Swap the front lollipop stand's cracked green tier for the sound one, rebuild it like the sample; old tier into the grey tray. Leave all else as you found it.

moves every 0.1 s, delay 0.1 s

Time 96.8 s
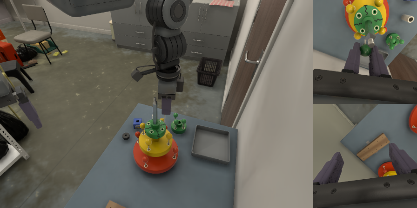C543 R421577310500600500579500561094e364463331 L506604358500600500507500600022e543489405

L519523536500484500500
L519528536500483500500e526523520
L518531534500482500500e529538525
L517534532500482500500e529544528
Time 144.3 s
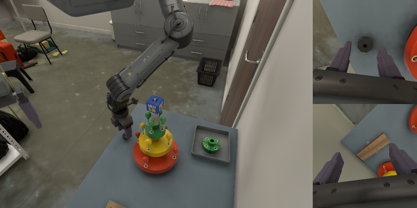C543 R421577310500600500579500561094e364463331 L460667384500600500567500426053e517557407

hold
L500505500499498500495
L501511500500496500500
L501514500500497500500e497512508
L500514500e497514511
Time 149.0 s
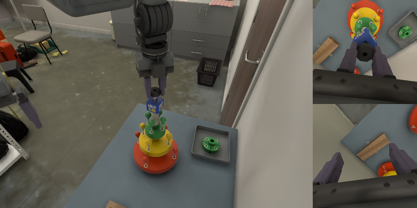C543 R421577310500600500579500561094e364463331 L496588358500600500596500527032e544490406

L500506501
L500506500
L500506500
L500505500
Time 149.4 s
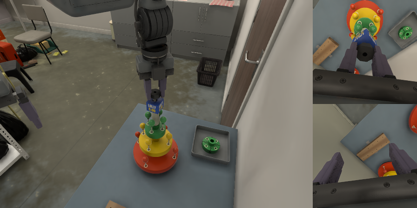C543 R421577310500600500579500561094e364463331 L496590358500600500596500527032e544491405

L500505500
hold
hold
L500501500500521500500
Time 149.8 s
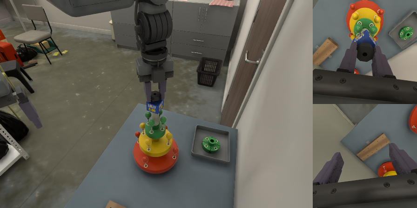C543 R421577310500600500579500561094e364463331 L496592358500600500596500527032e544492405

L500501500500543500500e495488499
L500501500500551500500
L500501500500552500500
L500501500500551500500e492485499
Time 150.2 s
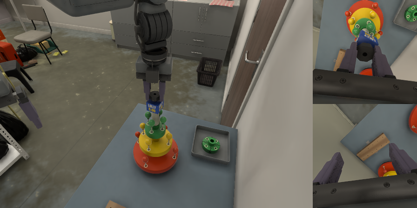C543 R421577310500600500579500561094e364463331 L496592358500600500597500476032e542488405

L500501500500551500500
L500501500500552500500
L500501500500552500500e490485499
L500501500500551500500
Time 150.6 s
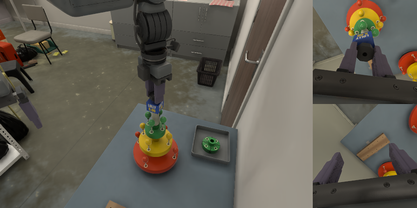C543 R421577310500600500579500561094e364463331 L496592358500600500551500414032e539482404

L500501500500551500500
L500501500500551500500e488486499
L500501500500551500500
L500501500500552500500e486486499
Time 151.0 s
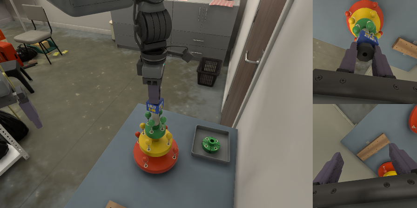C543 R421577310500600500579500561094e364463331 L496592358500600500476500403032e534476404

L500501500500552500500e491491499
L500501500500551500500e496495500
L500501499500551500500e500501500
L500501499500551500500e500501500
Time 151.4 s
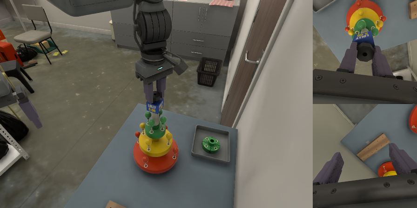C543 R421577310500600500579500561094e364463331 L496592358500600500410500457032e530472404

L500501499500552500500e500502499
L500501499500552500500e503502500
L500501499500551500500e500501499
L500501499500551500500e500502499
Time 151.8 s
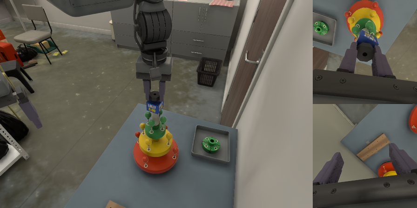C543 R421577310500600500579500561094e364463331 L496592358500600500403500525032e530472404

L500501500500551500500e499501499
L500501500500551500500e499501499
L500501500500551500500e501501500
L500501500500552500500e499501499
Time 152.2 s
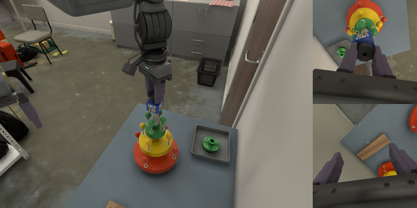C543 R421577310500600500579500561094e364463331 L496592358500600500448500586032e530472404

L500501500500552500500e501503499
L500501500500551500500
L500501500500547500500
L500501500500530499500
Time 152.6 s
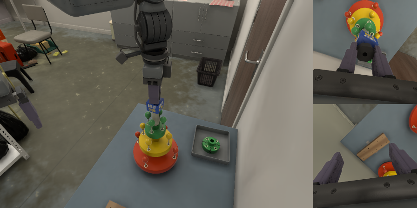C543 R421577310500600500579500561094e364463331 L496592358500600500533500595032e528470404

hold
L500501500500501500500
L500501500500500500500
hold
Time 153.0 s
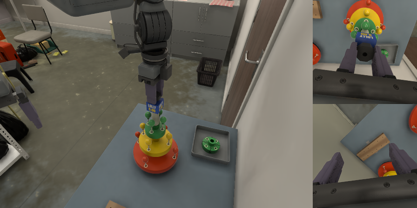C543 R421577310500600500579500561094e364463331 L496592358500600500549500587032e527470403

L500500500
hold
hold
hold
L500500500500500500511
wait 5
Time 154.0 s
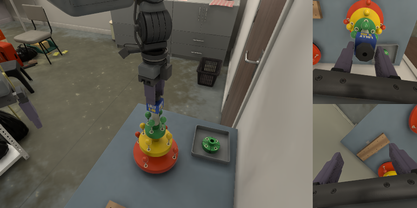C543 R421577310500600500579500561094e364463331 L496592358500600500549500587043e527470403

L500500500500498500500
L500500500500482500500
L500501500500462500500
L500501500500451500500
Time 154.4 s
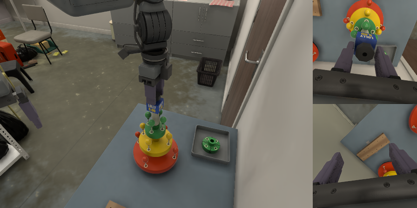C543 R421577310500600500579500561094e364463331 L496592358500600500539500592043e528470404

L500500500500449500500
L500500500500449500500
L500500500500449500500
L500500500500449500500e508512500
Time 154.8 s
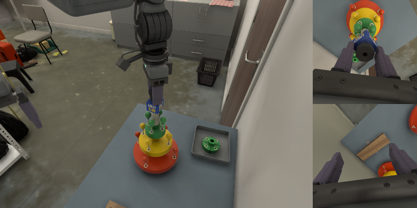C543 R421577310500600500579500561094e364463331 L496592358500600500455500590043e536479404

L500500500500448500500
L500501500500448500500
L500501500500449500500
L500500500500449500500
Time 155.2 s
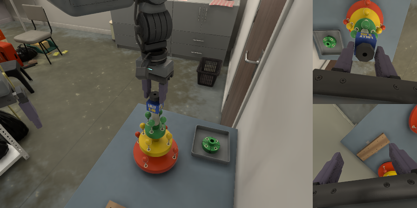C543 R421577310500600500579500561094e364463331 L496592358500600500409500540043e539483404

L500500500501449500500e505512500
L500500500501449500500
L500500500500449500500
L500500500500449499500
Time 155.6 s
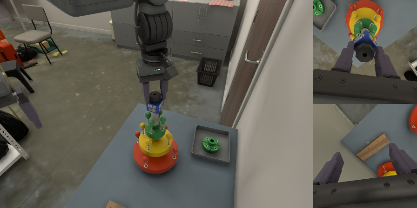C543 R421577310500600500579500561094e364463331 L496592358500600500407500464043e542489405

L500500500500449499500
L500500500500449500500e503506501
L500501501500448500500e500499500
L500500500500448500500
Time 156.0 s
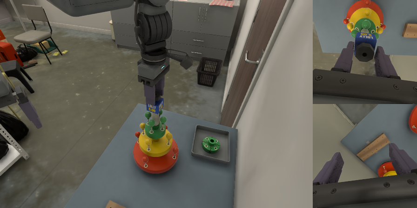C543 R421577310500600500579500561094e364463331 L496592358500600500459500409043e545494405

L500500500500449500500e499497500
L500500500500449500500
L500499500500449500500e499497500
L500500500500448500500e500499500
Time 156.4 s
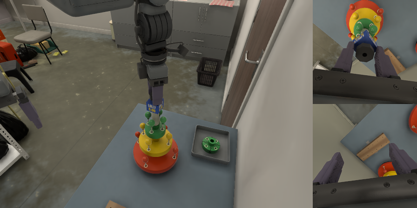C543 R421577310500600500579500561094e364463331 L496592358500600500535500407043e545495405

L500500500500449500500e500500500
L500501500500449500500e500500500
L500500500500448500500
L500500500500448500500e502509500
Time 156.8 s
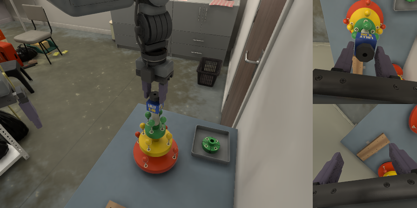C543 R421577310500600500579500561094e364463331 L496592358500600500595500468043e545495405

L500500500500450500500e500499500
L500500500500467500500
L500500500500487500500
hold
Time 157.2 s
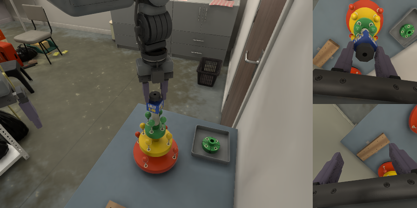C543 R421577310500600500579500561094e364463331 L496592358500600500597500525043e545495405

hold
L500500500500501500483
hold
L500500500500500500500
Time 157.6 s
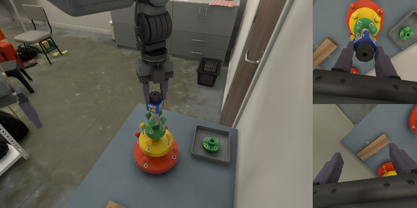C543 R421577310500600500579500561094e364463331 L496592358500600500596500527043e545496405

hold
hold
hold
L500500500500508500493
L500500500500528500500e498491500
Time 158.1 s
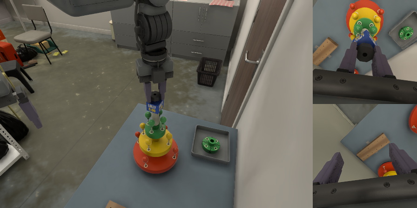C543 R421577310500600500579500561094e364463331 L496592358500600500597500522032e545495405

L500500500500545500500
L500500500500551500500e494484499
L500500500500551500500
L500500500500551500500
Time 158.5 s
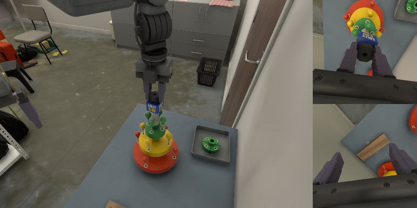C543 R421577310500600500579500561094e364463331 L496592358500600500592500461032e543491405

L500500500500551500500e492485499
L500500500500551500500
L500500500500552500500
L500500500500552500500e489485498
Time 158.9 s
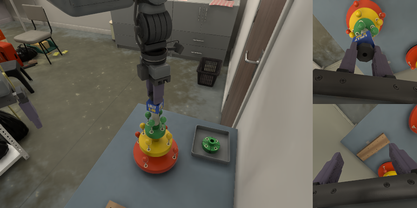C543 R421577310500600500579500561094e364463331 L496592358500600500538500407032e540485404

L500500500500551500500
L500500500500551500500
L500500500500552500500e488485499
L500500500500551500500
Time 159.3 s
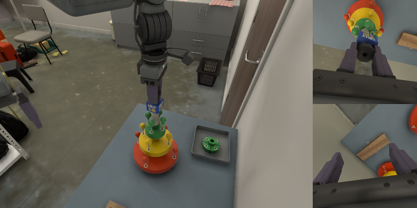C543 R421577310500600500579500561094e364463331 L496592358500600500452500412032e534477404

L500500500500551500500
L500500500500552500500
L500500500500552500500e492494499
L500500500500551500500e498499500
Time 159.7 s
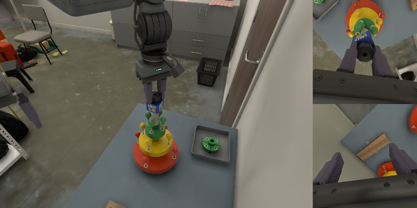C543 R421577310500600500579500561094e364463331 L496592358500600500407500463032e531473404

L500500500500551500500e499499500
L500500500500551500500e501501500
L500500500500551500500e500499500
L500500500500552500500e500500500
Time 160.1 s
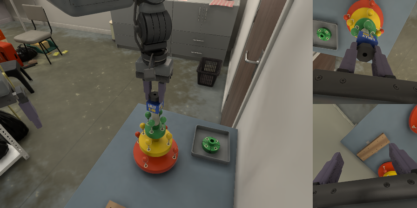C543 R421577310500600500579500561094e364463331 L496592358500600500412500547032e530472403

L500500500500552500500e501501500
L500500500500551500500e500500500
L500500500500551500500e501501500
L500500500500552500500e500500500
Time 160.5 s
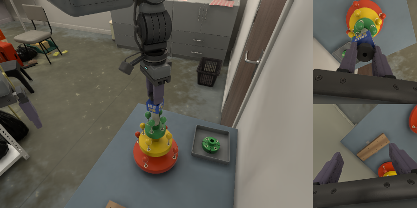C543 R421577310500600500579500561094e364463331 L496592358500600500472500596032e530472403

L500500500500552500500e500500500
L500500500500551500500
L500500500500543500500
L500500500500523500500
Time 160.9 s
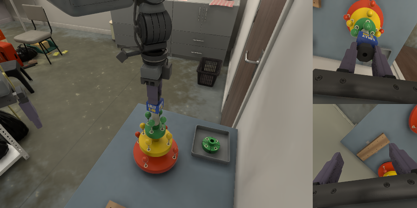C543 R421577310500600500579500561094e364463331 L496592358500600500537500593032e529472403

L500500500500507500500
hold
hold
L500500500500500500511
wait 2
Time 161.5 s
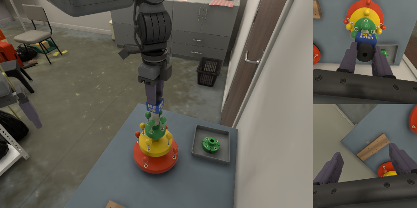C543 R421577310500600500579500561094e364463331 L496592358500600500549500587032e527470403

hold
hold
hold
L500500500500492500500
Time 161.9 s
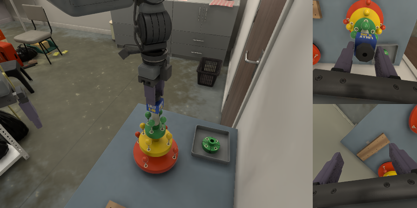C543 R421577310500600500579500561094e364463331 L496592358500600500549500587043e527470403

L500500500500472500500
L500500500500455500500
L500500500500449500500
L500500500500449500500
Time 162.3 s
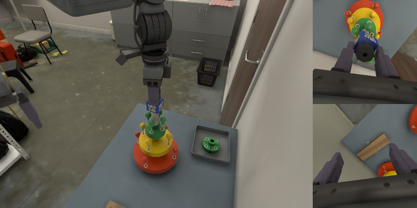C543 R421577310500600500579500561094e364463331 L496592358500600500493500600043e533475404

L500500500500449500500
L500500500500449500500
L500501500500449500500e510513501
L500500500500448500500
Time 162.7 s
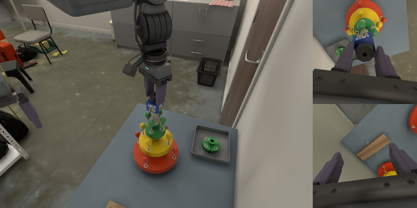C543 R421577310500600500579500561094e364463331 L496592358500600500432500573043e537480404

L500500500500448499500
L501500500500449499500
L500500500500449500500
L500500500500449500500e506512501
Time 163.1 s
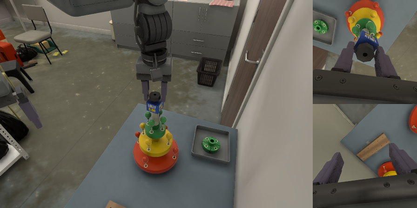C543 R421577310500600500579500561094e364463331 L496592358500600500400500503043e541486404

L500500500500449500500
L500500500500449500500
L500501500500449500500
L500501500500449500500e504509501
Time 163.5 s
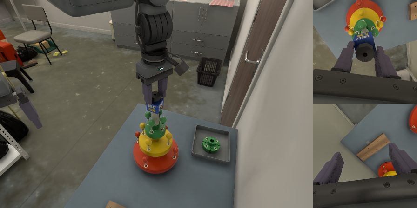C543 R421577310500600500579500561094e364463331 L496592358500600500427500431043e544492405

L500500500500449500500e500499500
L500499500500449500500
L500500500500448500500e498498499
L500501500500448500500
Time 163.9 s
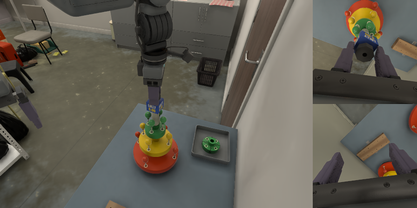C543 R421577310500600500579500561094e364463331 L496592358500600500507500400043e545494405

L499500500500449500500e500499500
L500500500500449500500e499496500
L500499500500449500500e500500500
L500500500501448500500e500499500
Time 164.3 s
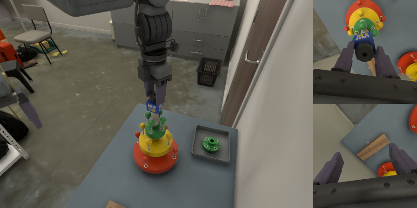C543 R421577310500600500579500561094e364463331 L496592358500600500568499427043e544494405

L500500500500449500500
L500500500500449500500e502502501
L500500501500449500500e500499500
L500500500500457500500
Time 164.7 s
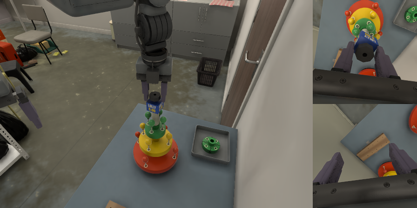C543 R421577310500600500579500561094e364463331 L496592358500600500600500497043e545495405

L500500500500477500500
L500500500500493500500
hold
hold
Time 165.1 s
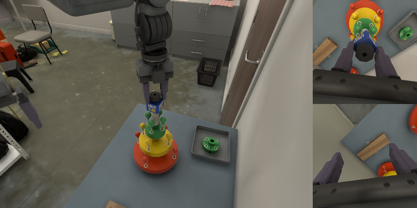C543 R421577310500600500579500561094e364463331 L496592358500600500596500528043e545496405

L500500500500501500483
hold
L500500500500500500500
hold
hold
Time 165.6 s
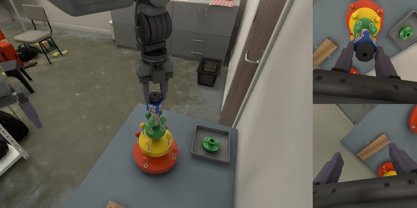C543 R421577310500600500579500561094e364463331 L496592358500600500596500527041e545496405

hold
L500500500500508500500
L500500500500528500493e496490499
L500500500500545500500
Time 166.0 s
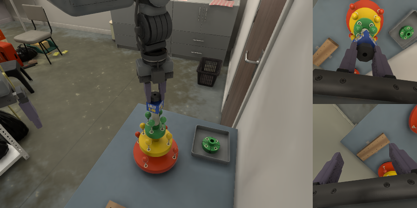C543 R421577310500600500579500561094e364463331 L496592358500600500597500522033e545496405

L500500500500550500500
L500500500500551500500e494486499
L500500500500552500500
L500500500500551500500e493485499
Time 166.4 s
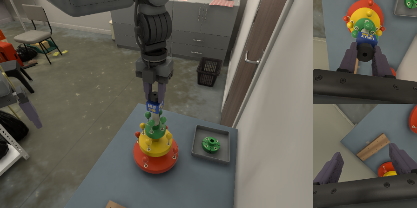C543 R421577310500600500579500561094e364463331 L496592358500600500583500444032e542489405

L500500500500551500500
L500500500500552500500e491484499
L500500500500552500500
L500500500500551500500
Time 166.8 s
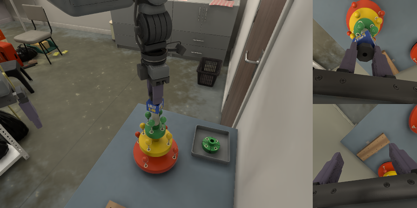C543 R421577310500600500579500561094e364463331 L496592358500600500528500404032e539483404

L500500500500551500500e490486499
L500500500500551500500
L500500500500552500500e487485499
L500500500500552500500
